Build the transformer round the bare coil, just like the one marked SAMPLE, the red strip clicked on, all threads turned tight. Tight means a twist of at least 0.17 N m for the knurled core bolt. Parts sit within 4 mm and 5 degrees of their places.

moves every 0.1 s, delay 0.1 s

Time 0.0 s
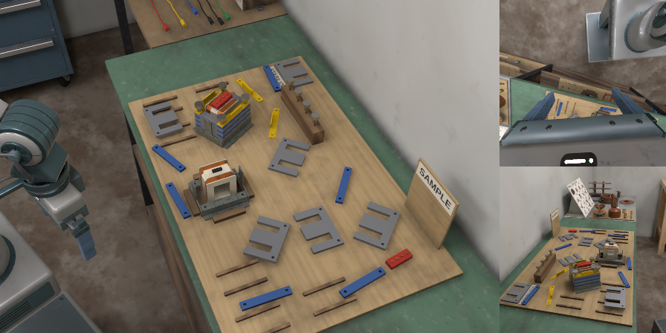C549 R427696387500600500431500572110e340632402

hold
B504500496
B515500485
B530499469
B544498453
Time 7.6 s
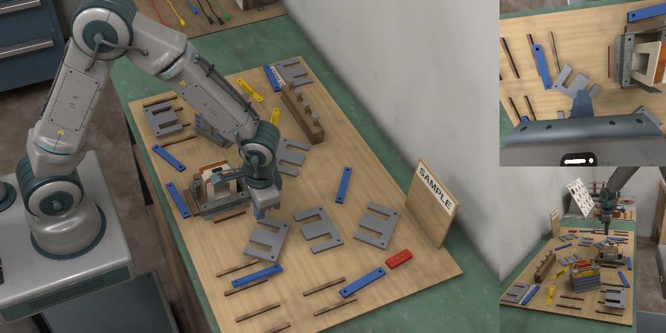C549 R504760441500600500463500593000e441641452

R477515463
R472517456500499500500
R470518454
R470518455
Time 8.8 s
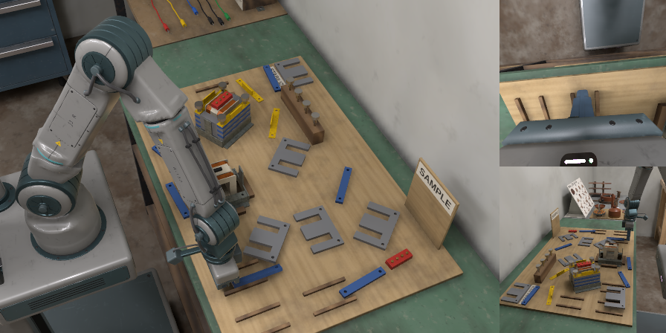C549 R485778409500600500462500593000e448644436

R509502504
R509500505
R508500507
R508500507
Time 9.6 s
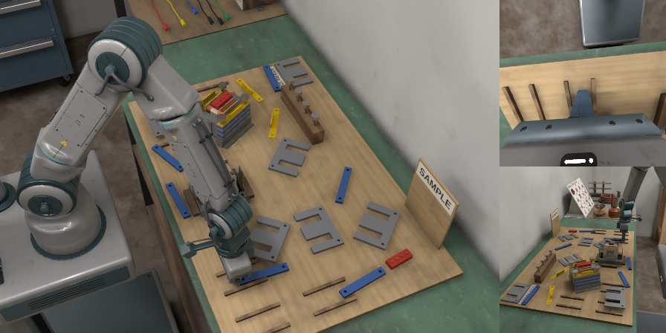C549 R492779414500600500462500593000e451646439

R510500505
R510500504
R509500504
hold
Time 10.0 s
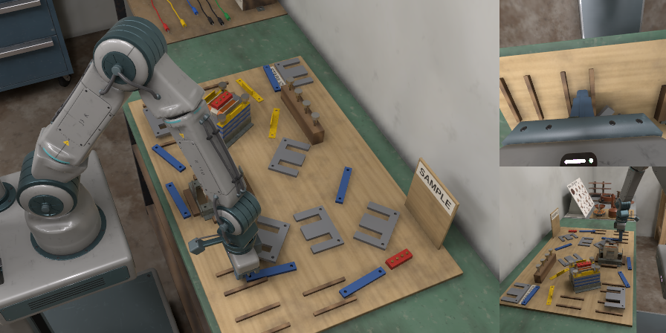C549 R496779416500600500462500593000e453647441

R502500501
hold
hold
R496494498
R494487497
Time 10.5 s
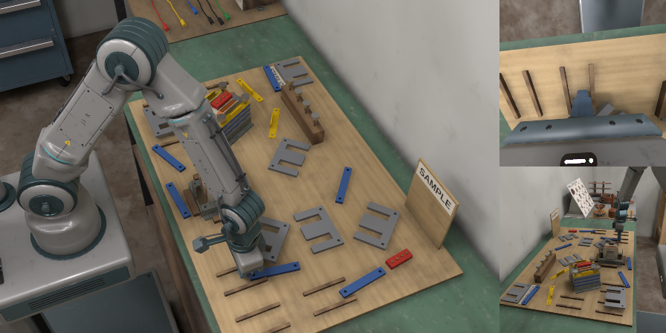C549 R497779417500600500462500592000e452647441

R501482499
R515482503500502500500
R535486507500504500500e509506513
R549490509500506500532
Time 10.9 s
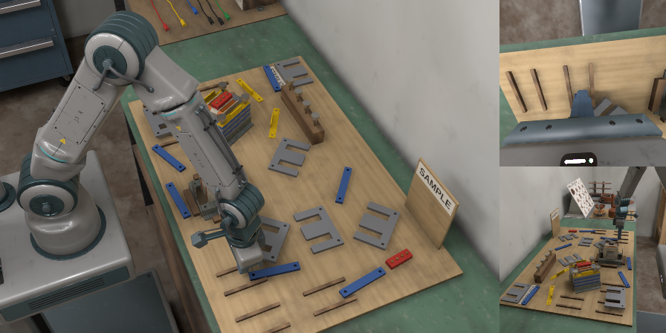C549 R500772417500600500464500593000e450645443

R557493511500507500500
R555493510500507500500
R543494508500506500500
R528496505500504500500
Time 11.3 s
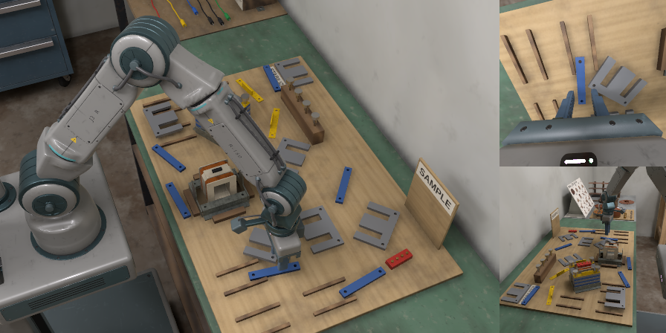C549 R521768421500600500472500596032e460653448

R513498502
R505499501
hold
hold
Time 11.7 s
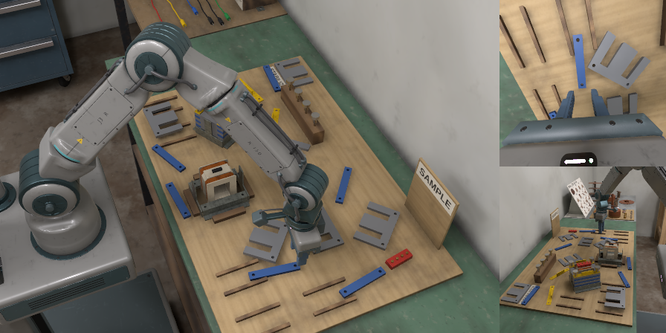C549 R526768422500600500475500597032e462655448

hold
R498509499
R498517498
R498523498
R500521500
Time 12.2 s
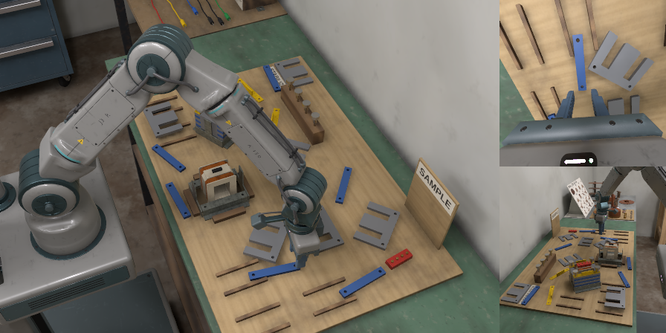C549 R526772422500600500475500597032e464657448

R500517500
R500513500
R500508500
hold
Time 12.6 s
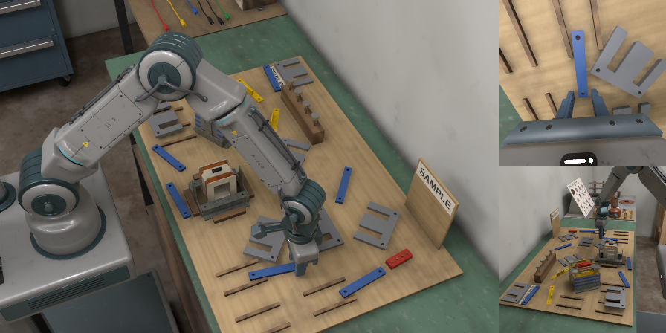C549 R526779422500600500475500597032e467659447

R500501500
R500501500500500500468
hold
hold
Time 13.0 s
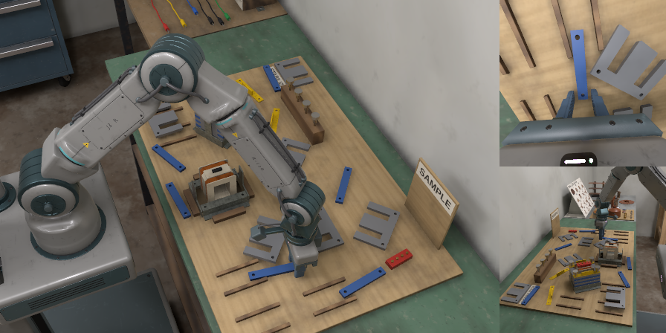C549 R526779422500600500475500597018e467660447

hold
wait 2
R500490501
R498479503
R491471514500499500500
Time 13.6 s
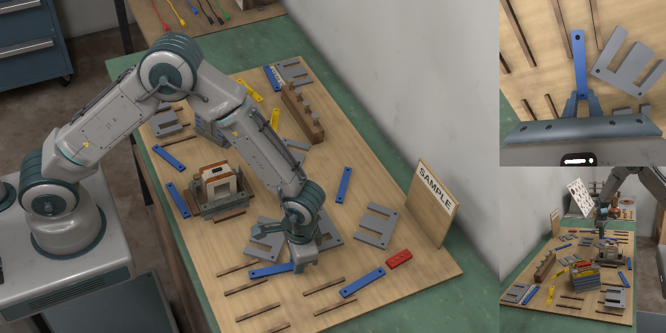C549 R526776422500600500475500597019e465658447

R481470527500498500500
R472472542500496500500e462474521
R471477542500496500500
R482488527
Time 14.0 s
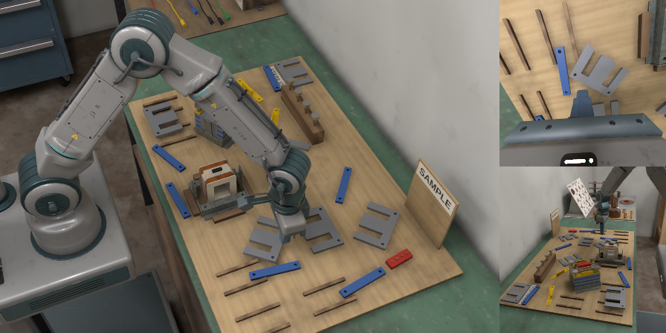C549 R516764436501600500471500596000e452648454

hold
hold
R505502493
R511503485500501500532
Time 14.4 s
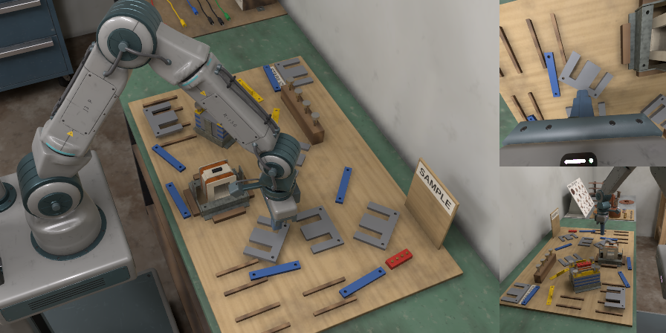C549 R515764438500600500470500595000e451647455

R520508471500502500500
R526510463500502500500
R524509467500502500500
R517506477
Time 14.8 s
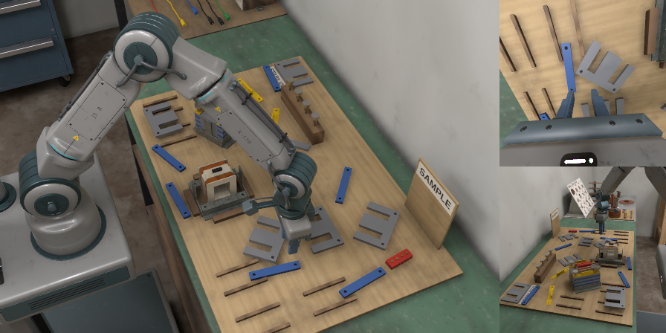C549 R524767425500600500473500596032e460653449

R508503489
hold
R500500499
hold
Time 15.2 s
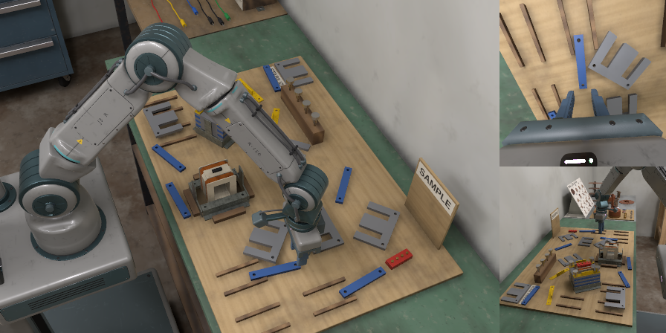C549 R526768422500600500473500596032e462655448

hold
R500508500
R500517500
R500523500
R500521501
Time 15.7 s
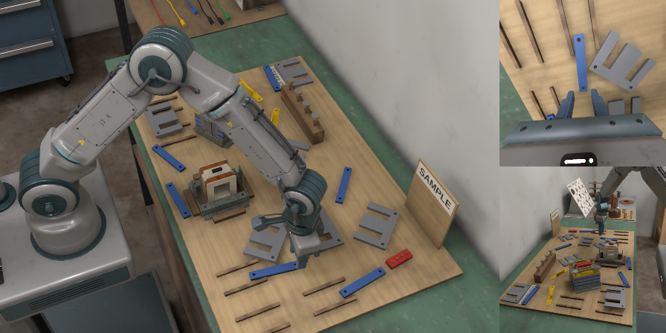C549 R526773422500600500473500596032e464657448

R500517501
R500513500
R500508500
R499504500
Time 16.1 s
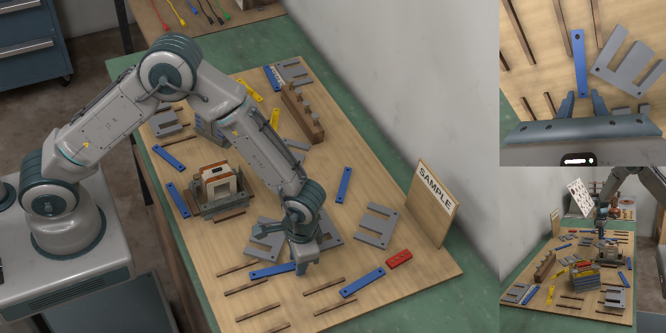C549 R526779422500600500473500596032e467660447

R500501500
hold
R500501500500500500468
hold
hold
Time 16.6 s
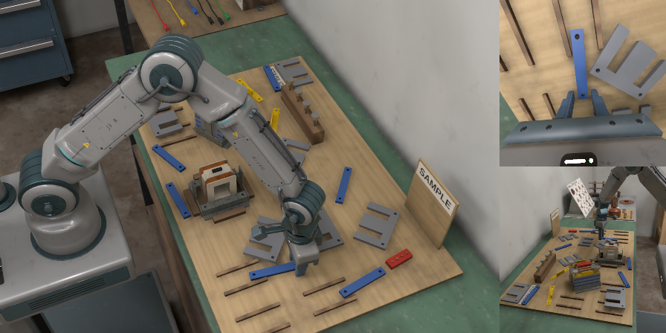C549 R526779422500600500473500596018e467660447

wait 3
R500499500
R500496500
R500492500
R500489500
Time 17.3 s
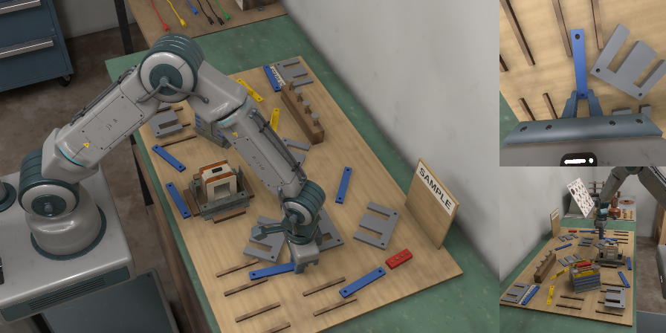C549 R526778422500600500473500596018e467659447

R500487500
R500486500
R500487500
R500490500
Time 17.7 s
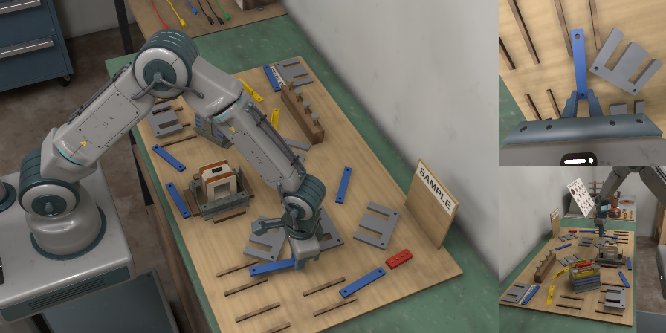C549 R526773422500600500473500596018e464657447

R500494500
hold
hold
hold
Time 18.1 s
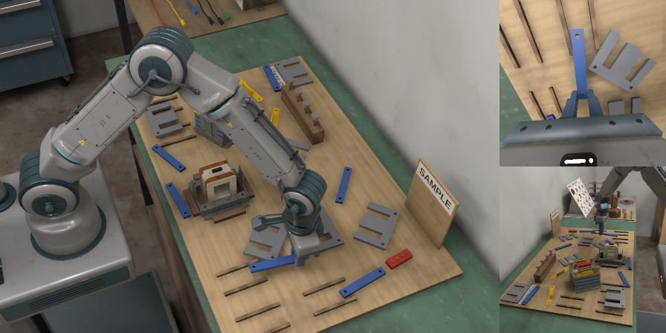C549 R526771422500600500473500596018e463656448

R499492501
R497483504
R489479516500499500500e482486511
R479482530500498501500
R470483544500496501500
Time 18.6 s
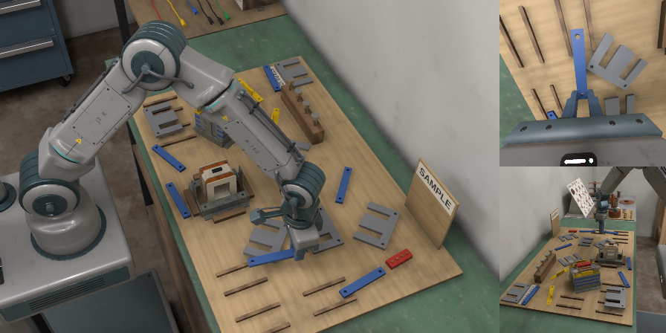C549 R524765426501600500472500596018e457651451

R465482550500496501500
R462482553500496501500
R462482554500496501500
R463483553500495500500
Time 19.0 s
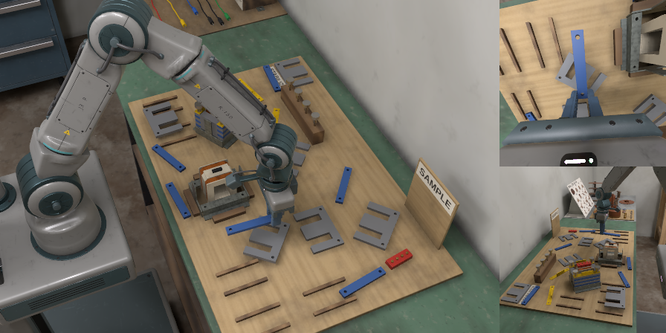C549 R510758446500600500467500594000e440642457

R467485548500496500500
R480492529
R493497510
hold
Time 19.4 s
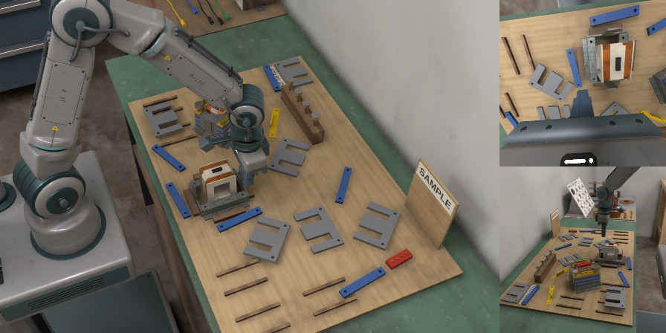C549 R499753462501600499463501593000e431638458

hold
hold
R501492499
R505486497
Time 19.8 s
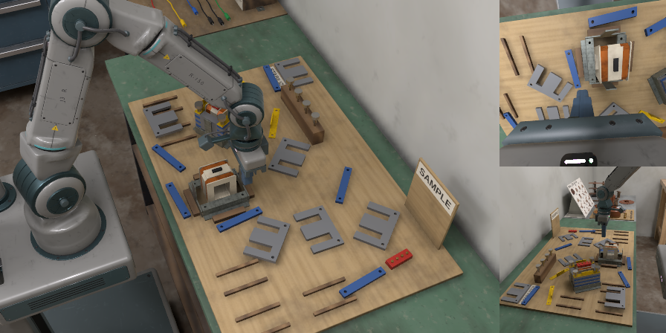C549 R499753462500600500463500593000e431638457

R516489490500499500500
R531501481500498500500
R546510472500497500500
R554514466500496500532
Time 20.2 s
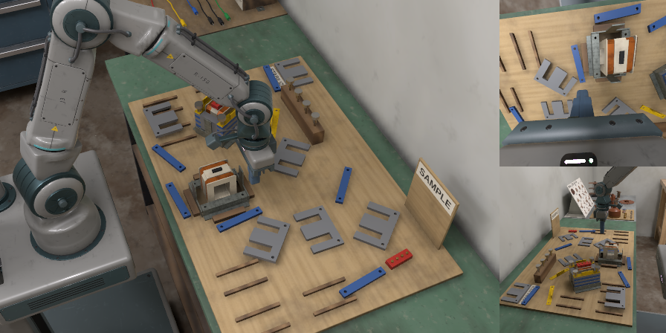C549 R507751457500600500462500592000e438641458

R558515463500496500500
R559516463500496500500
R560516463500496499500
R560516463500496499500
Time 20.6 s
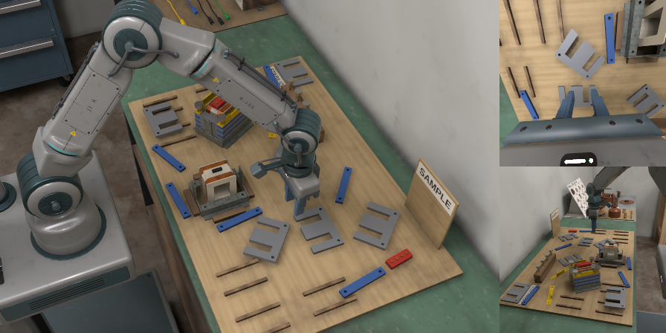C549 R530757442499600500456500590032e459654454

R560515463500496499500
R559515463500496499500
R559515463500496499500
R556515465500496499500
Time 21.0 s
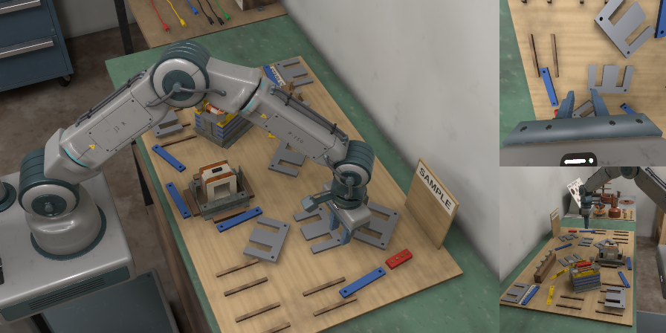C549 R554763427499600500451500587032e478672445

R544512473500497499500
R530507482500498499500
R515502492
hold
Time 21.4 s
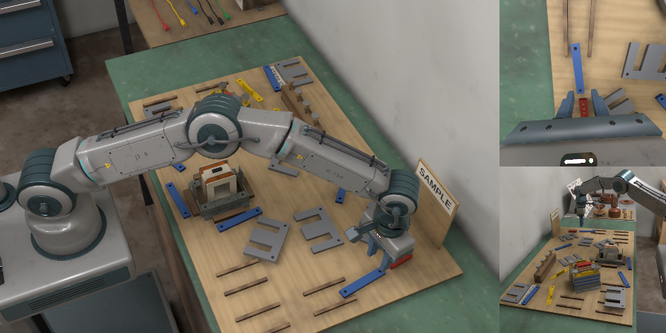C549 R570767417499600500448500585032e487689436

hold
hold
hold
R502509503
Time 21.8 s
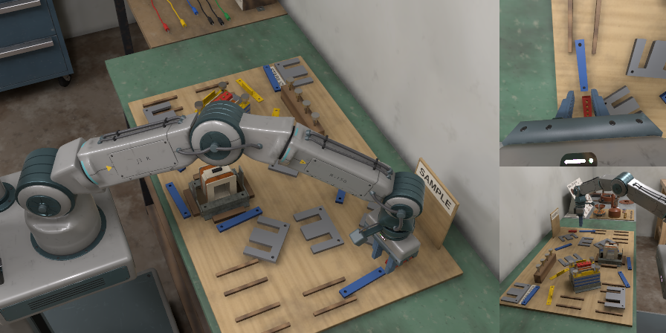C549 R570767417500600500448500585032e487688436

R503518505500499500500
R503524505
R501521502
R500517500
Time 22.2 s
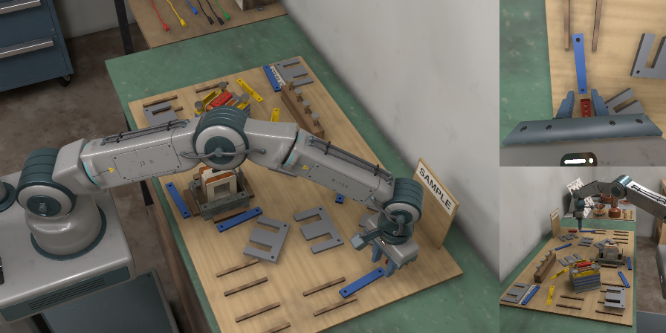C549 R571775419500600500447500585032e489693437

R499513500
R500508500
R500504500
R500502500
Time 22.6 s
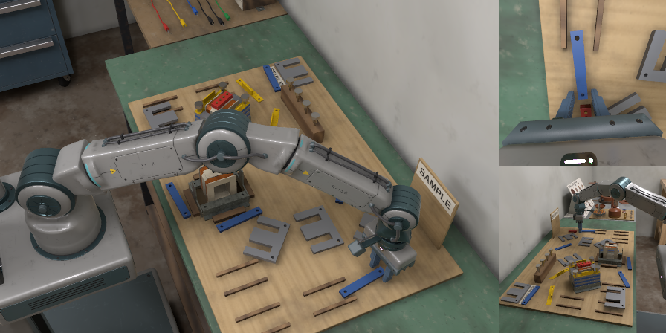C549 R571779419500600500447500585032e489694437

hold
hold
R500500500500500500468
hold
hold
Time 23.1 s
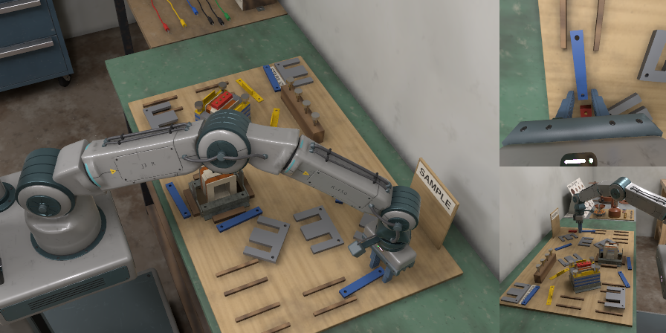C549 R571779419500600500447500585018e489694437

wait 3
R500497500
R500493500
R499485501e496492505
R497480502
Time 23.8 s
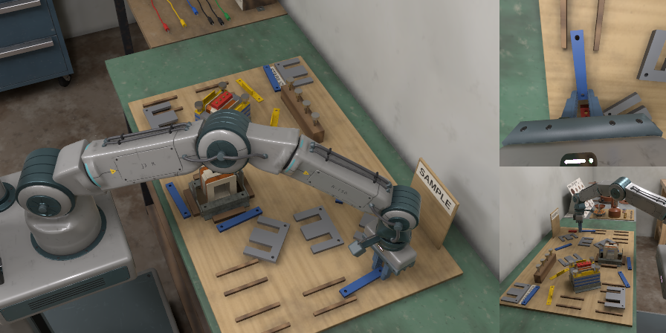C549 R571778419500600500447500585019e489693437

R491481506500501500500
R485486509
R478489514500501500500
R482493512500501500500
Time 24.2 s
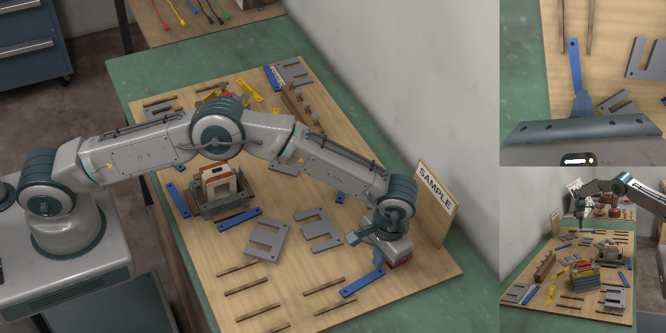C549 R567771421500600500448500585000e484683441

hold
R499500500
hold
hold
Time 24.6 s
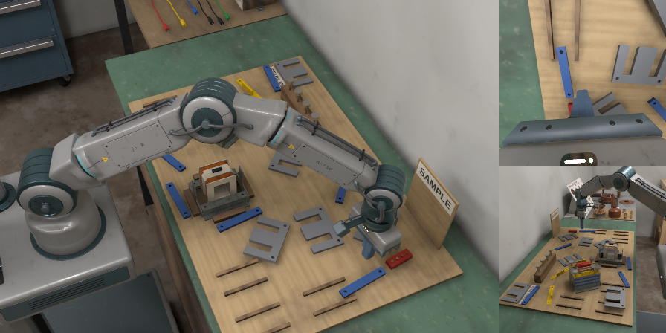C549 R564770424500600500449500586000e483680443

R501498491500500500532
R502497482500499500500
R502496477
R502496479500499500500
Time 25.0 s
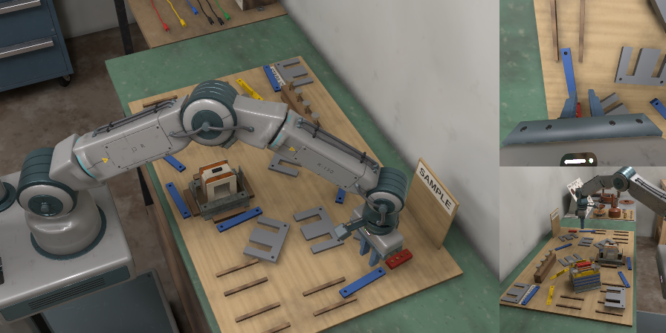C549 R564769419500600500448500585032e483681439

R501498487500499500500
R501499495
hold
hold
